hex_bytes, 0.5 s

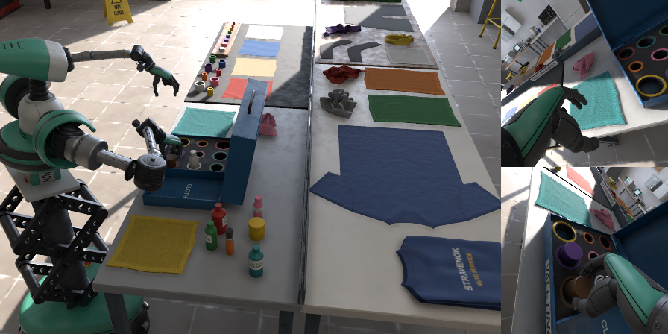R -329 1130 1648, 2 100 -1, 68 -1 74, 38, tips 16 18 124, 24 71 125, 6 71 125, -10 43 56, -22 42 51. L -389 1008 1990, 1 100 0, -99 1 -11, 66, tips 15 -6 125, 23 -88 126, 6 -87 126, -10 -40 66, -22 -39 59. Base. Camera 2002, 0 58 81, 100 0 0

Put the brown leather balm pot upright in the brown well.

8017FB86C8097FD7FFC237FA7E68028008008008038148038008008008008008008008008008008008004E7800800800800800800800800800800800800800800800800800800
